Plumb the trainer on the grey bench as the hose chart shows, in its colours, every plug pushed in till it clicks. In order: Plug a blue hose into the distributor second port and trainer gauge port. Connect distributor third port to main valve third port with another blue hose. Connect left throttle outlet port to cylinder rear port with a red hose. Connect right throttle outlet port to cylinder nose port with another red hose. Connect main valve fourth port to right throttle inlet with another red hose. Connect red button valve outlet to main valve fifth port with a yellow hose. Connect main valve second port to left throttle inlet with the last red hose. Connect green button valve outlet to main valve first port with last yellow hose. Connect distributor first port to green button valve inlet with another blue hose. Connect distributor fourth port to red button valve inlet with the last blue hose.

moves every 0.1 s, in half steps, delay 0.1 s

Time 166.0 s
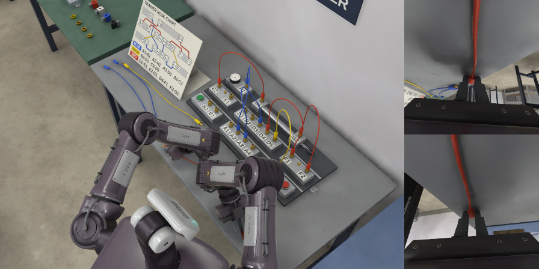C554 R517833383530574440589500545012e523726376 L447834474442571540443499418012e441734421

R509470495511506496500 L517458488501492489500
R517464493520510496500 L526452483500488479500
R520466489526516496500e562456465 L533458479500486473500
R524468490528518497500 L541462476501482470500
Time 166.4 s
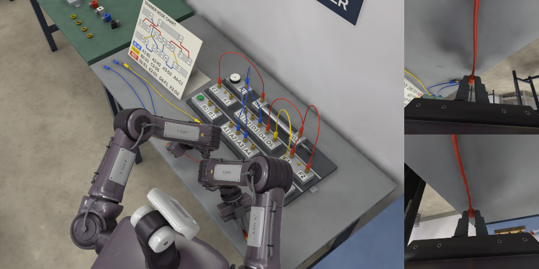C554 R518829383529577443591496542012e529721373 L450828473445574538447503416012e437728421

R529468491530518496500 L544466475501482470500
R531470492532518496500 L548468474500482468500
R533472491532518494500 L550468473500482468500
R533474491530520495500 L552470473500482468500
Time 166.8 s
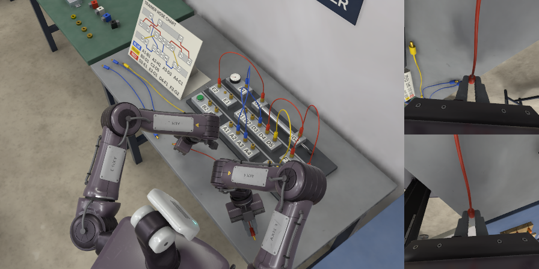C554 R525822381525589461596484525012e545712362 L460820467461587531462515409012e429723421

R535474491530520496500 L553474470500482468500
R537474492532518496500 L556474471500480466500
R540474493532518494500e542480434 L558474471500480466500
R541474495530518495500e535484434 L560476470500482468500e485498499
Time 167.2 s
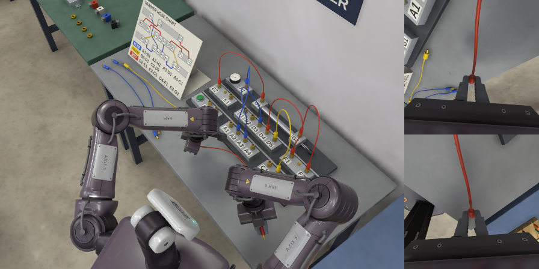C554 R532817380523594477597478508012e558707348 L471814462476593527477522405012e422721421

R541472497532518494500e537490433 L563480469500484468500e490500501
R546472500532518494500e537496433 L566482470500482468500e490504503
R547474504532518494500e538504435 L566484470500482468500
R549474507530518495500e548522440 L568486470500482468500
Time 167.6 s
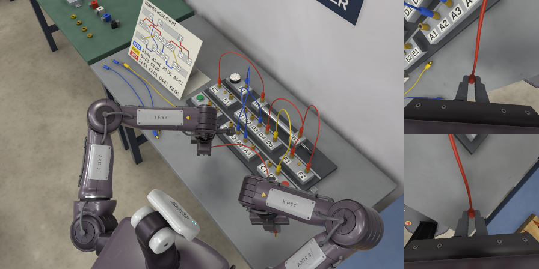C554 R541811379526597497596474489012e567704332 L485809456496597525497525403012e419720421

R551474509530518495500e547530443 L570488469500482468500
R557476513532520494500 L572490468500482466500
R558478517532520494500 L572490468502482466500
R561480520532518494500 L571492466502482468500
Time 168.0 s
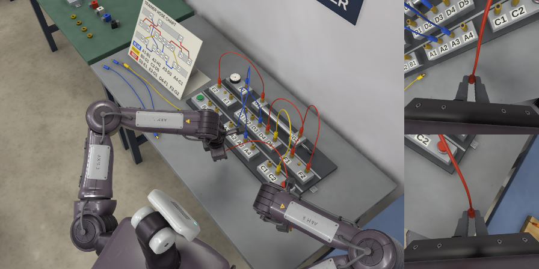C554 R552806381530594516592476470012e576709318 L500807450515595526516524404012e418723422

R564484521532518494500e540554454 L572492464500482468500
R568492522532518494500 L574492461500482468500
R573500523532518494500e534566457 L574492461500482468500e527514504
R573504525532518494500e533580458 L573492459500482468500e530514503
